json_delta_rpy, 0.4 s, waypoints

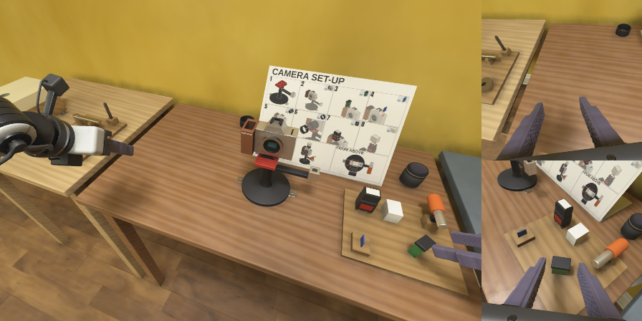R 401 -418 99, 58 34 -74, 51 -86 0, 55. L 553 332 191, 67 0 -74, 1 -100 0, 61. Base. Head 3 44. Camera 152 5 556, 72 4 -69, 6 -100 0

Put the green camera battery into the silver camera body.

{"right": {"position": {"x": 23.0, "y": 13.3, "z": -30.5}, "rotation": {"roll": -0.1, "pitch": 0.1, "yaw": 0.0}}, "left": {"position": {"x": 0.0, "y": -0.1, "z": 0.3}}, "base": {"forward": -0.1, "left": -0.1, "turn_left": 0.0}, "head": {"pan": -0.1, "tilt": 0.0}}
